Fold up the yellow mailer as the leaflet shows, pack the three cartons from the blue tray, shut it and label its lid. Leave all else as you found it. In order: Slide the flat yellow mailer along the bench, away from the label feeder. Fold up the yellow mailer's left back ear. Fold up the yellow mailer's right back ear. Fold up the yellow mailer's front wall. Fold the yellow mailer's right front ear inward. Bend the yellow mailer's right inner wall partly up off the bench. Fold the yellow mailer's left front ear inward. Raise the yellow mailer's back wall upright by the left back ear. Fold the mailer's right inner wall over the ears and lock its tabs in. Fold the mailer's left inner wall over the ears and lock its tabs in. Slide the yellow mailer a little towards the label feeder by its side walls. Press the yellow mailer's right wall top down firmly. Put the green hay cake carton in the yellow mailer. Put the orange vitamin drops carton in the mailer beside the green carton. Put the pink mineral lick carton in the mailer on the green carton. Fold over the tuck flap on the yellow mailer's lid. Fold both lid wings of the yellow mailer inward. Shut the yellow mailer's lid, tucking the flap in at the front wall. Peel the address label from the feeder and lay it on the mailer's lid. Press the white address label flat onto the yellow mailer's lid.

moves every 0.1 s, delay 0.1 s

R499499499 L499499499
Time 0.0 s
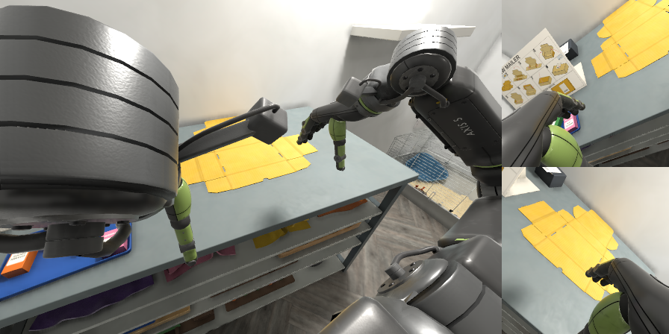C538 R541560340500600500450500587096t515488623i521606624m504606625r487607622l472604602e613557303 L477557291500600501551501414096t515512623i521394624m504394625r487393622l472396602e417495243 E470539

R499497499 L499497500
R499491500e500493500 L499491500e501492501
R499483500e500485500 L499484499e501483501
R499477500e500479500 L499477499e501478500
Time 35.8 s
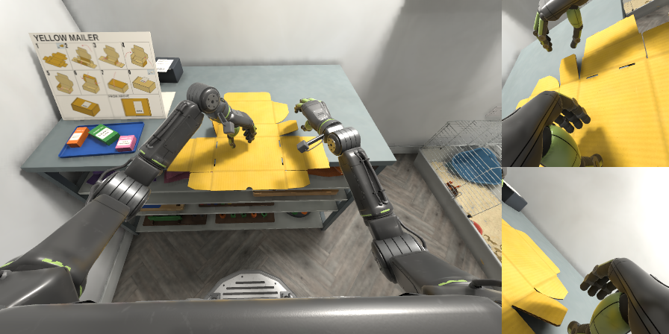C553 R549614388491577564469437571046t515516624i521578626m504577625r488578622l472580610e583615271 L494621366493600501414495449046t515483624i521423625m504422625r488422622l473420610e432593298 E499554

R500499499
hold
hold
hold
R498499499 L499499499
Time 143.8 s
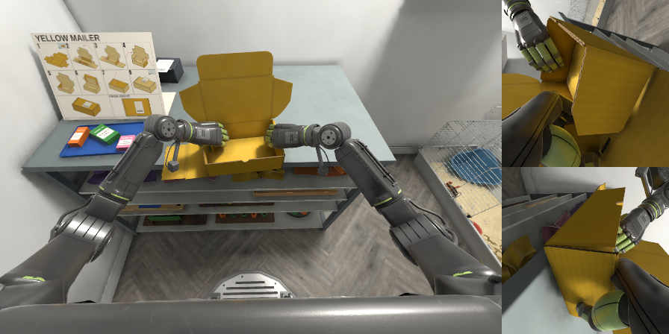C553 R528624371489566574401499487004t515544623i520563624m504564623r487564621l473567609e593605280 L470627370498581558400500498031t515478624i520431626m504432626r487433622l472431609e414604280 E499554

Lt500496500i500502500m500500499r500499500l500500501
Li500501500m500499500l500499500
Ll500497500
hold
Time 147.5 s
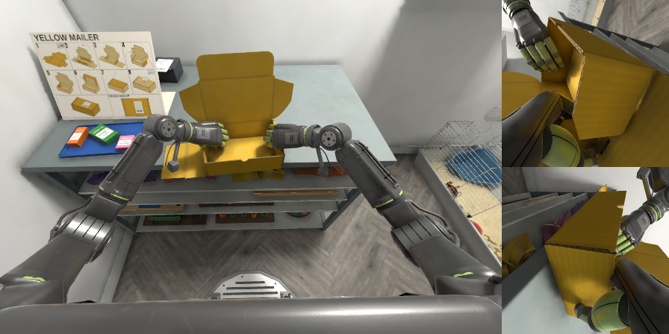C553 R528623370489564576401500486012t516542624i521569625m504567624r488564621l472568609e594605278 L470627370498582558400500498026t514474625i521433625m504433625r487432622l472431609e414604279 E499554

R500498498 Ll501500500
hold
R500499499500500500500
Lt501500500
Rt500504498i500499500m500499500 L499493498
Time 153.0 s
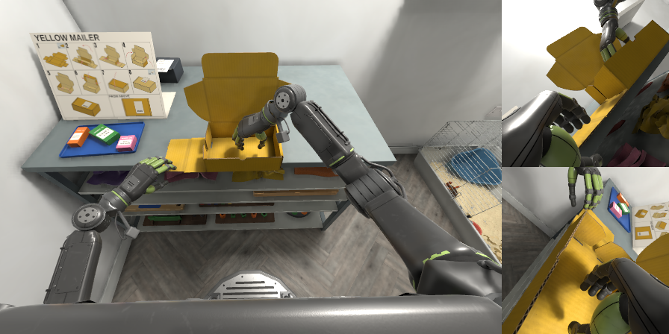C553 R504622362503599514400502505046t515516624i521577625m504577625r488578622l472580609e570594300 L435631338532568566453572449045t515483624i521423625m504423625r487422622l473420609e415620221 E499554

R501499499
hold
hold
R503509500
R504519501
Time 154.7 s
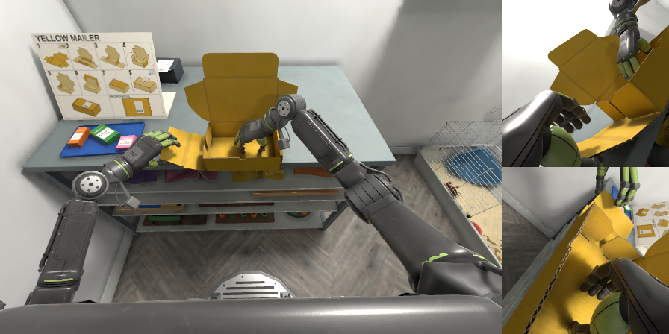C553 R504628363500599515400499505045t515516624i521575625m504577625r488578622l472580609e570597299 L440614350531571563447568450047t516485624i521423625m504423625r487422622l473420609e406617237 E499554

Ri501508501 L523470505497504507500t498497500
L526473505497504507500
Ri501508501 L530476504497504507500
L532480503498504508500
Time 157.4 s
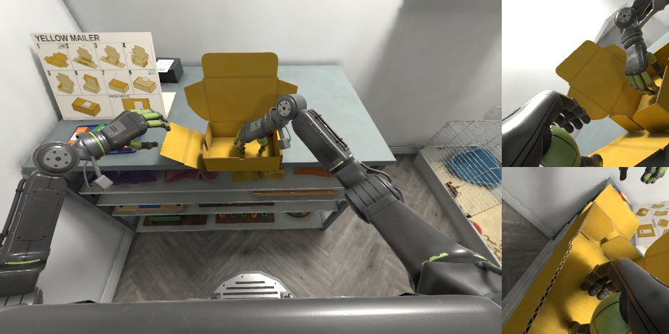C553 R505628363500599515400499505046t515516624i521577625m504577625r488578622l472580609e570597299 L437597349528576558438560450046t515484625i521423625m504423625r487422622l473420609e394606245 E499554

L489506502490497494500t501492499i500504500m500501500
L483510501490497495500t500497500i500502500
L479514497498499501500t500492499i500504500m500503500
L478515494504501507500t499503500i500499500m500501500
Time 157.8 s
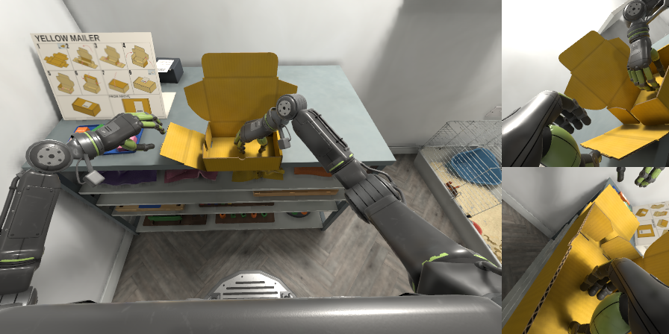C553 R505628363500599515400499505045t515516624i521577626m504577625r488578622l472580609e570597299 L432600349530581551442558442039t515479624i521426625m504424625r487424622l473422609e392605245 E499554

L480514493507503509500
Ri502512500 L486510495507502508500
L494505498
hold
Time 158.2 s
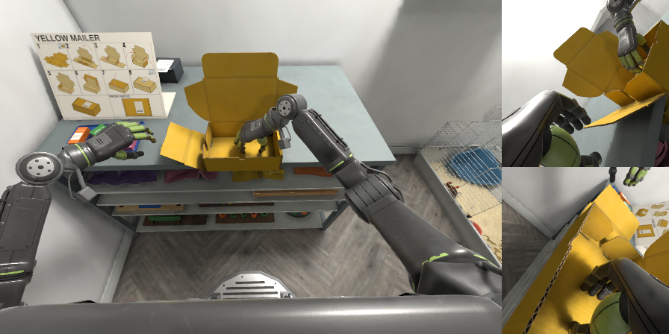C553 R505628363500599515400499505045t515516624i521577626m504577625r488578622l472580609e570597299 L424606347523578558435556449041t515481624i521425625m504425625r487424622l473422609e392606239 E499554

hold
Ri501512500
hold
R500511498 L500508501500501501500
R500513498 L499523503501502503500
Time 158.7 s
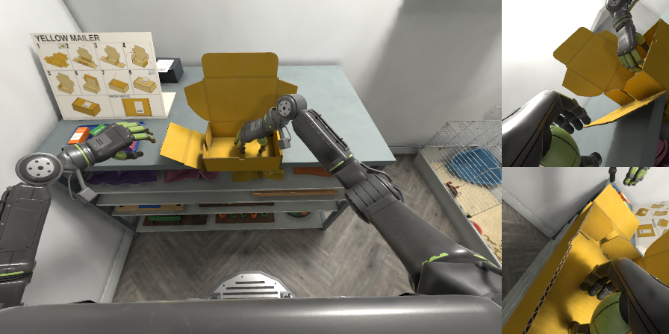C553 R505628363500599515400499505046t515516624i521577625m504577625r488578622l472580609e570597299 L424606347523579558434556449041t514481624i521425625m504425625r487424622l473422609e392606238 E499554

R500514498 L500533504502503504500
L502533505502503504500
L509523507501503505500
R501514499 L520504508502503505500
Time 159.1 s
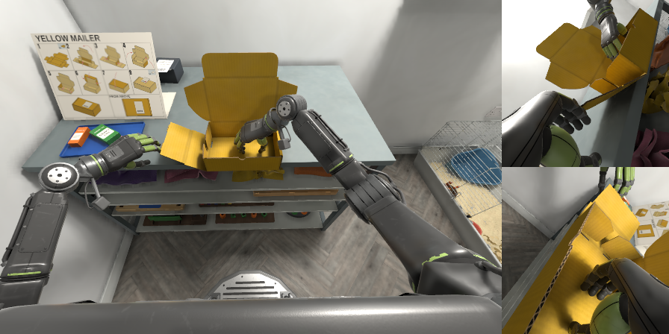C553 R505628363500599515400499505046t515516624i521577625m504577625r488578622l472580609e570597299 L424620348521578559429553454041t514481624i521425625m504425625r487424622l473422609e396609238 E499554

L525490509502505504500
Ri502513501 L523482509501508503500
L520479509500512501500
L520479509499514500500
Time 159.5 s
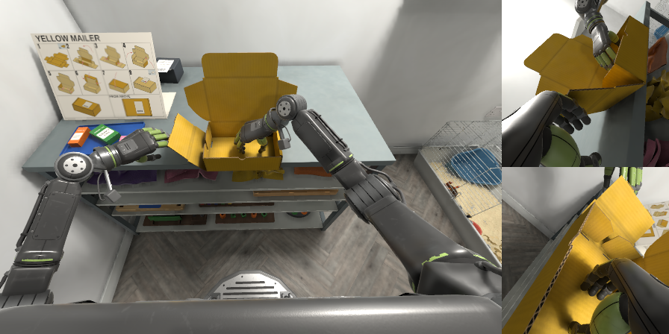C553 R505628363500599515400499505046t515516624i521577625m504577625r488578622l472580609e570597299 L434615352522578558422550463041t514481624i521425625m504425625r487424622l473422609e397609245 E499554

L521480509500514500500m500500501
L523481509500514500500
Ri501513502 L524484509500514500500
L526487510500514500500
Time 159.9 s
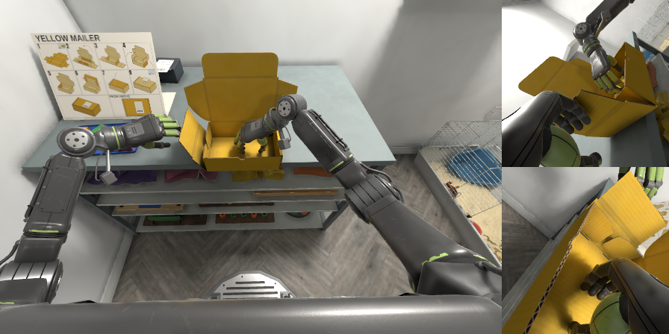C553 R505628363500599515400499505046t515516624i521577625m504577625r488578622l472580609e570597299 L444606355534578552415550480041t514481624i521425625m504425626r487424622l473422609e397606258 E499554

L527491509500513500500
Ri501514501 L527493508500512499500m501499500
L526497506500508500500
L526501504500504500500m500498499
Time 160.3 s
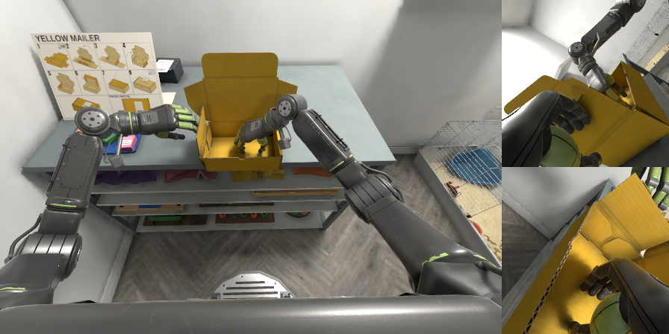C553 R505628363499599515400498505045t515516624i521576626m504577625r488578622l472580609e570597299 L456602358544578545413550497041t514481624i521425625m504426626r487424622l473422609e402603270 E499554

Ri501515500 L524506502
L522510502
L517510501i500495500m500501500
L509506501i500494501
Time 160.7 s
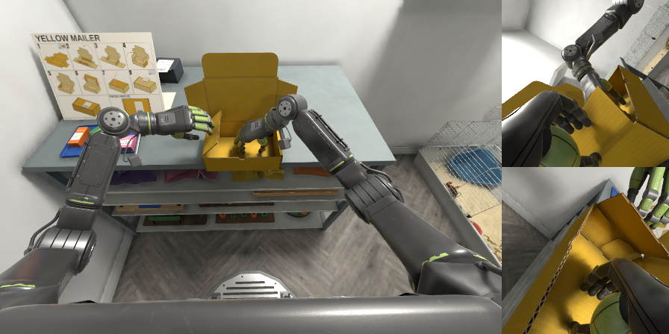C553 R505628363499599515400498505046t515516624i521576625m504577625r488578622l472580609e570597299 L466605359544578544413550499040t514481624i521429625m504424625r487424622l473422609e407605274 E499554

Li501494501
Li501495501
Ri501515500 Li501495501
L501502501
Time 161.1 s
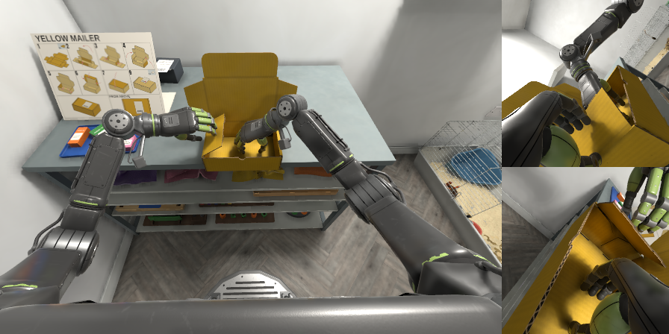C553 R505628363499599515400498505045t515516624i521577625m504577625r488578622l472580609e570597299 L467606359545578544413550499041t514481624i521425625m504425625r487424622l473422609e408606273 E499554

L506509501499500503500
L510517501499500507500
Ri502515501 L507520501500500511500
L503520501500500514500i500499500
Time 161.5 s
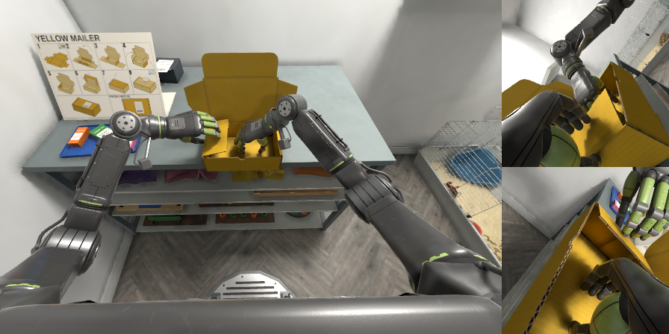C553 R505628363500599515400499505045t515517624i521577625m504577625r488578622l472580609e570597299 L469610359539581543410544498044t513483624i521422626m504425625r487424622l473422609e409606274 E499554

L502518501499500516500t502498500r500504500l500504500
L501515501499500517500t502494500i500505499m500501500r500505500l500505500
Rt500499501 L500514501500500517500t501492499i500506499
L500514501499501516500r500503500
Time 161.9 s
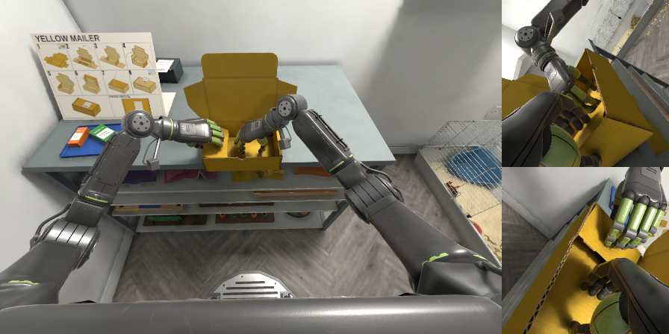C553 R505628363499599515400498505046t515517624i521578625m504577625r488578622l472580609e570597299 L469618359518588543402521498042t515481624i521423625m504426625r487428622l473426609e408603276 E499554

L498515506498503513500t500494499i500504500m500502500r500502500l500502500
Ri501514501 L495517512497505510500t500497500r500502500
Rt500498500 L493515515496507507500t500500501i500501500m500501500
L493512516495507505500t501502501
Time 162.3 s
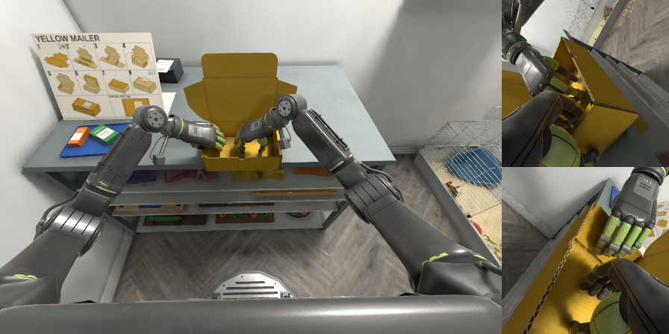C553 R505628363500599515400499505045t515517625i521578625m504577625r488578622l472580609e570597299 L468623361505591540400504502034t515476623i521426625m504427625r487430622l473428609e409600282 E499554

L495507511t501506500i500499500m500497500r500494500l500494500
Lt501505500
Lt500504500
hold
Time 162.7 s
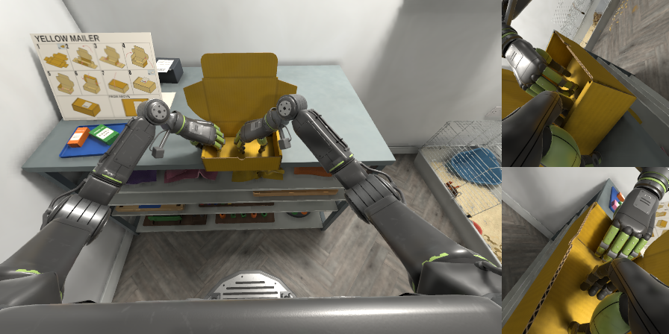C553 R504628363499599515400498505046t515516625i521577626m504577625r488578622l472580609e570597299 L466626365503593536400500508042t515481624i521423625m504425625r487425622l473423609e412597287 E499554

Rt500499499 L499501501t500495500i500500501m500504500r500505500l499505500
Li500500501
Li500501500m500504500r500505500l500505500
Rt500501500i501514500 Lt500496500i500501499m500499500r500505500l500505500
Lr500505500l500505500
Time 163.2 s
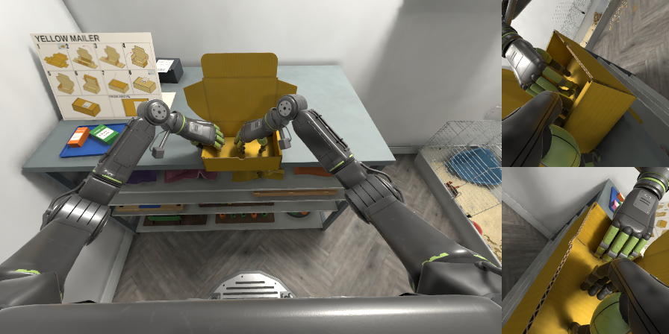C553 R504628363499599515400498505047t515515624i521577626m504577625r488578622l472580609e570597299 L466627365503593536400500508037t515477624i521422626m504427625r487429622l472427609e412597287 E499554

Lt500497500r500505500l500505500
Lt500497500r500501500l500505500
Lt500497500i500500501l500505500
Lt499497500i500500501l500505500
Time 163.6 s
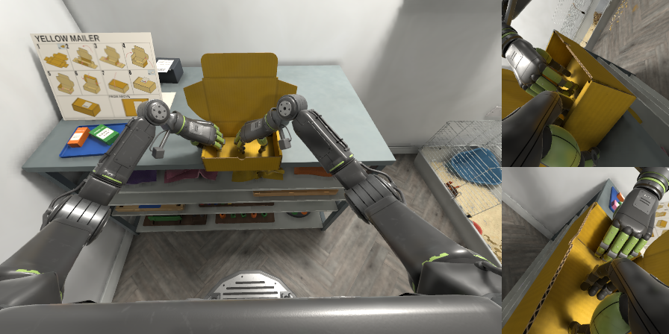C553 R505628363499599515400498505046t515516624i521578625m504577625r488578622l472580609e570597299 L466627365503593536400500508035t515474624i521422625m504426625r487432622l472432609e412597287 E499554

Lt499497500i500501500l500505500
Lt500497500i500500499l500505500
Lt500497500l500505500
Lt500499500i500503500m500501500r501498499l500490500
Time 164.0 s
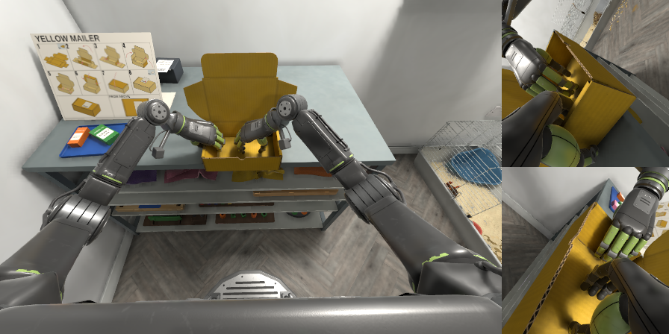C553 R505628363499599515400498505046t515516624i521578625m504577625r488578622l472580609e570597299 L466627365503593536400500508031t515470624i521422626m504425625r487432622l472439609e412597287 E499554

Lt501489496i500509499m500504499l500488500
Rt500500501i501513501 Lt503477491i500516498m500507498
Lt504471487i499519496m500509498r500504499
Lt503476490i499516497m500507498r500503499
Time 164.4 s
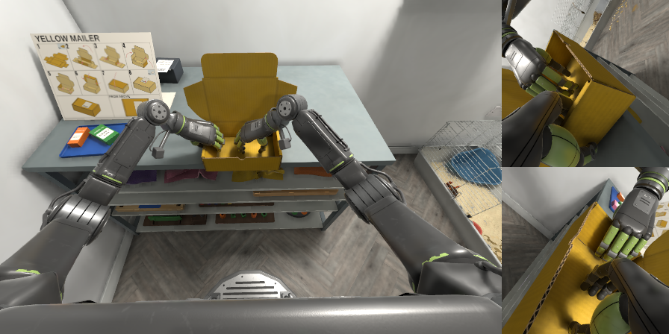C553 R505628363499599515400498505046t515516624i521578625m504577625r488578622l472580609e570597299 L466627365503593536400500508025t515466623i521424625m504427625r488430621l472429609e412597287 E499554

Lt502483494i499513498m500505499r500502500l500502500
Lr500501500
Ri501514500 Lt502483494
Lt502481493m500505499r500502500l500502500
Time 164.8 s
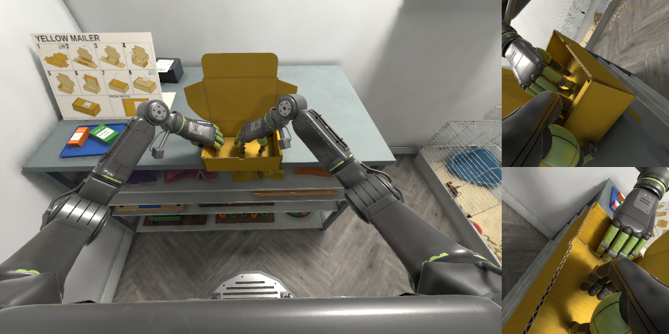C553 R505628363500599515400499505046t515516625i521577626m504577625r488578622l472580609e570597299 L466627365503593536400500508022t515465623i521426625m504429625r488432621l472430609e412597287 E499554

Rt500500499 L500499501500500498500
L499499501500500496500
L499498501500500496500t502479492i500513497m500506499r500502500
L499498501499500496500t502477490i500515496m500507498r500503499
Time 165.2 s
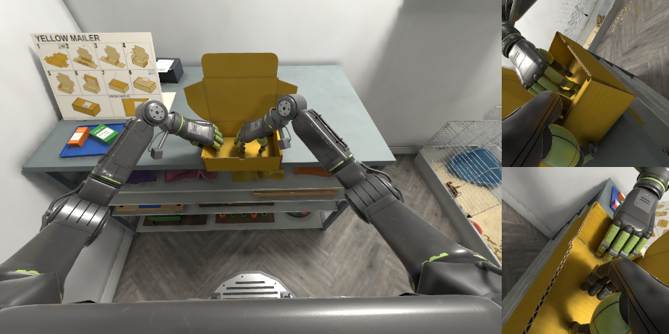C553 R505628363500599515400499505046t515516624i521577625m504577625r488578622l472580609e570597299 L466627365506593536400504508022t515465623i521427626m504429625r488433621l472431609e412598286 E499554

L499498501499500495500t503474489i500517496m500508498r500504499
L500498501500500495500t503473488i499517496
Ri501514501 L501497500500500495500t503473488m501507498l500502500
Rt501501500 L501497500500500495500t503473488i499514496m501507498r500503499
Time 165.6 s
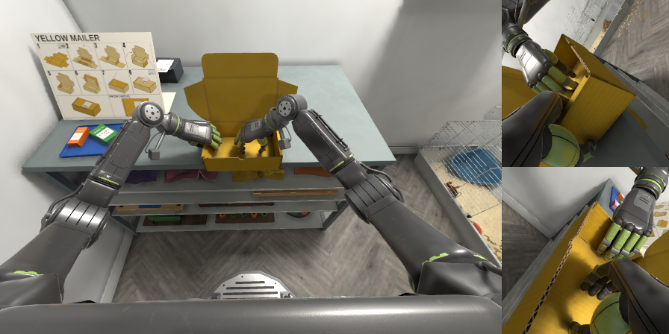C553 R505628363499599515400499505046t515516624i521577625m504577625r488578622l472580609e570597299 L465627365512593535401510508014t515462622i521432625m504433624r488435621l472431609e412599285 E499554

L502496500500500495500i500513496r500503499l500502500
L503496500500500495500t503474488m500506498r500503499l500503500
Li500512497
L505496500500501498500t503474488r500503500
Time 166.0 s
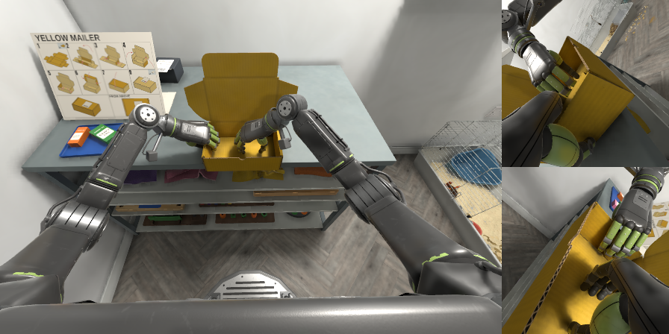C553 R505628363499599514400499505046t515516624i521576625m504577625r488578622l472580609e570597299 L465627365518592535402516508008t515459622i521436624m505436624r488437620l472434609e412599284 E499554

Ri501516501 L505496500m500504498l500502499
Rt500502501 Lt503474487i499509497m500504499r500503500
Lr500504499
Lt503474487i499509497m500504499
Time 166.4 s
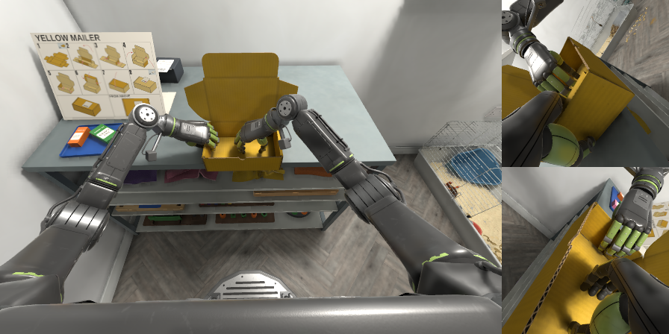C553 R505628363499599514400499505045t515516624i521576625m504577625r488578622l472580609e570597299 L465627365518592535402517508004t515458622i521439624m504438623r488439621l472437609e412600284 E499554

Ri500516501 L506496500501500500500t503477489i499507497m500503499
L506495500507500502500t502482492i500504499m500501500
Ri500516501 L506495501514499504500t502485494i500502499m500500501
L506494501517499505500t501487495i500501500m500499500r501502500l500499501
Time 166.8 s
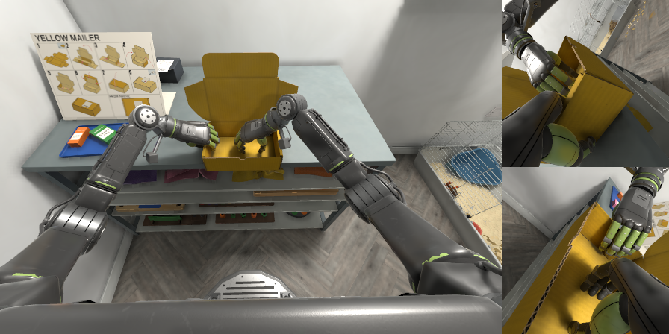C553 R505628363500599515400499505045t515517625i521576625m504577625r488578622l472580609e570597299 L465627366515590541401513509005t516459623i521439624m504439624r487439621l472437608e411600283 E499554

L505493501517499505500t499489496i500499500m500499500r501501500
Rt500500499i501517500 L504494502517499505500t497490497i500498501
L504494502518499505500l500501500
Ri502517500 L504494503518500503500t498490496i500502499r499500500
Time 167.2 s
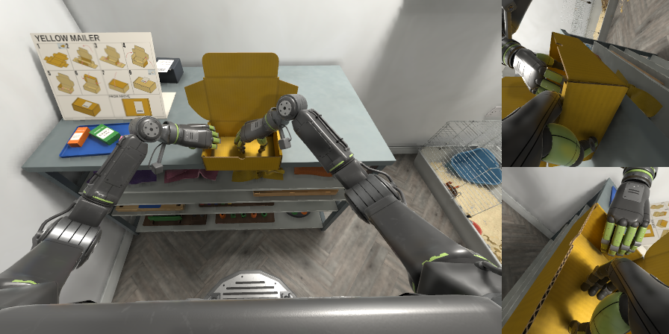C553 R505628363499599515400499505045t515517625i520577626m504577625r488578622l472580609e570597299 L465625367507578562400502508007t518460624i521437624m504438624r488440621l472436609e408603277 E499554

Rt500499500 L503495504517500500500
Ri503516500 L503497504511500499500t498490496
Li499500500
Ri503516500
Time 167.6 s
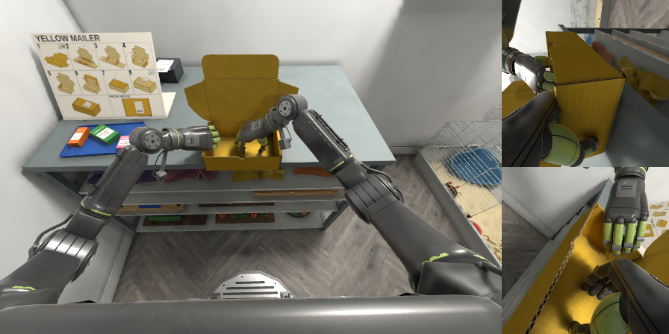C553 R505628363499599515400498505046t515517624i520578626m504577625r488578622l472580609e570597299 L465623369506565576400500508007t520460624i521438624m504438624r487440621l472437609e407606271 E499554

Lt496491497
Lt497488495i500502499
Ri503516500 Lt498478490i500508498m500503499r501502500l500501500
Lt499471485i500511496m500505498
Lm500505498r501503499
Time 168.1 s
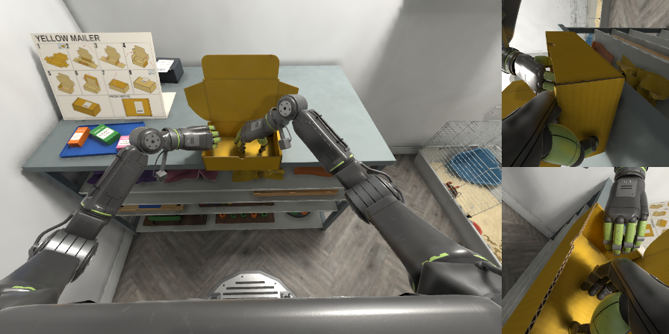C553 R505628363499599515400499506046t515516624i521578625m504577625r488578622l472580609e570597299 L465623369506565576400500508005t520459623i520440623m504439623r488440621l472437609e407606271 E499554

Lt499471485i500510496r500503499l500501500
Ri503515501
hold
L503501501t499474487i500509497m500503499
L503504501t498477489i500507498m500502500
L503507501t498479491i500506499r500502500
Ri504515500 L503511501t498481492i499505499m500501500r500501500
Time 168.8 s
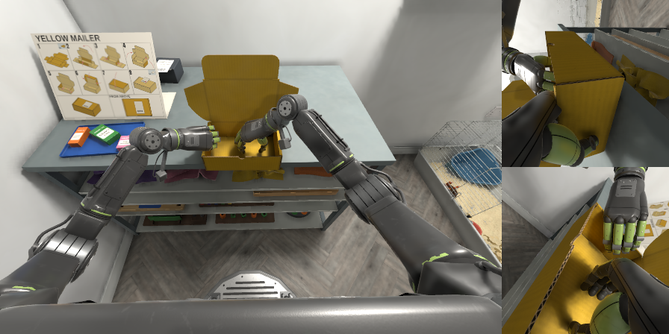C553 R505628363499599515400499506046t515516624i521578626m504577625r488578622l472580609e570597299 L465623369506565576400500508004t520459623i521440624m504440624r488441621l473438609e407606271 E499554

L503514501t498482493
L502517501i500504499r500499500
L502519501t498483493i500503499
L502519501r500500499
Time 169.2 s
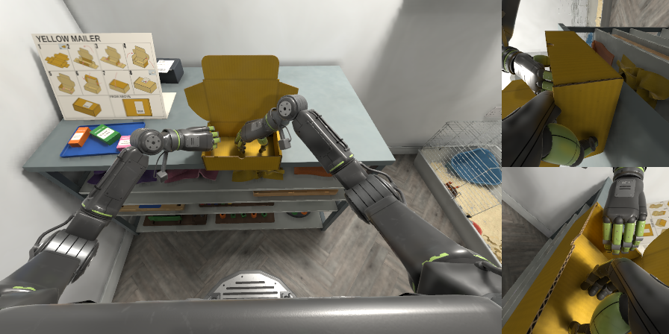C553 R505628364500599515400499506046t515516624i521578625m504577625r488578622l472580609e570597300 L465623369506565576400500507005t519460624i520440624m504440624r488441621l473438609e407607272 E499554

Lr500501500
Ri504513501 Lt500484494m500500499
Lr500501500
hold
Ri504513500 Lm500501500
Ri504512500 L503517502t500488495i500502499
L503512502t500496499i500501500m500501500
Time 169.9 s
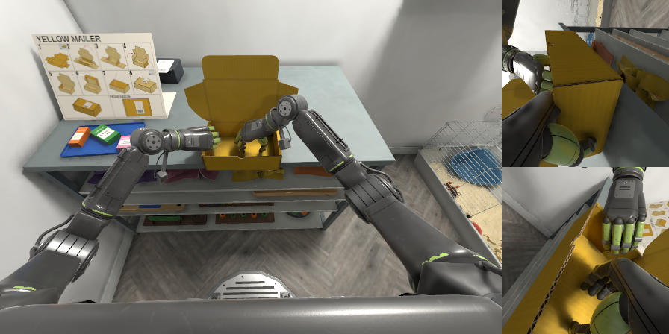C553 R505628364499599516400499506046t515516624i521578626m504577625r488578622l472580609e570597300 L464624369505566575400501507005t517460623i520440624m504439623r487440621l473438609e407607272 E499554

L503506503t500501500i500499500m500499500r500499500l500499500
L502500504503503500500t500503500i500497500m500496500r500496500l500496500
L502495504t500504500i500494500m500494500r500494500l500494500
L501495503t498515500i500490501m500490501r500490500l500491500
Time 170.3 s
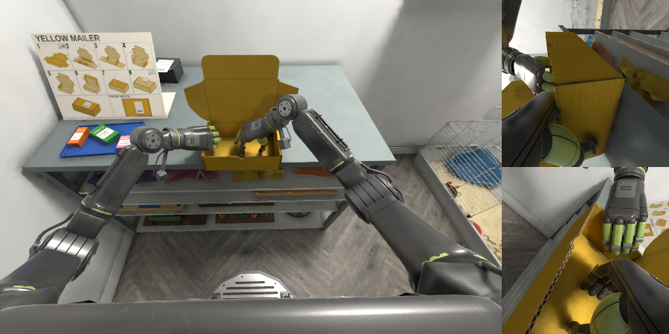C553 R505628363499599515400499506046t515516624i521578625m504577625r488578622l472580609e570597299 L465623369507565575400500509011t518464624i520438624m504437623r487438621l473436609e407606272 E499554

Ri503512501 Lt497516499i501493501m500494501r500491500l500491500
L500499500t497514499i501495501m500496501
Lt499504500m500498501
Ri502511501
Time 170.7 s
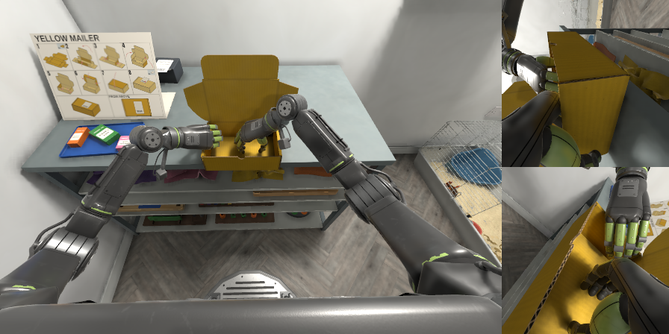C553 R505628363499599515400499506046t515516624i522578625m504577625r488578622l472580609e570597299 L465622369507564576400500510035t515480623i521430625m504430624r487429621l473426609e407606272 E499554

Rt499500500
L498500500
hold
Ri502511501
hold
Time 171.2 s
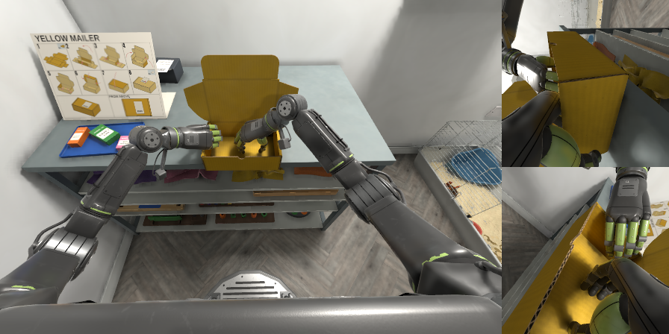C553 R505628363499599515400499506046t515516624i521578625m504577625r488578622l472580609e570597299 L465622369507564577400500510034t515478624i521429625m504429625r487428621l473426609e407606272 E499554

hold
R499496497499501496500t500505500i500498501m500495500r500495500l500494500 L502493482491496500500t500497500r500502500l500502500
R498477496i500496500 L503486465482492500500t500491499i500503500m500502500
R498459497501500499500t500505500i499489499r500495500l500494500 L501485464480493501500t500497500i500501500m500501500e494495501
R503453494503499501500t500504500m500496500r500495500l500496500 L499488471483496501500t500491498i500505499m500503499
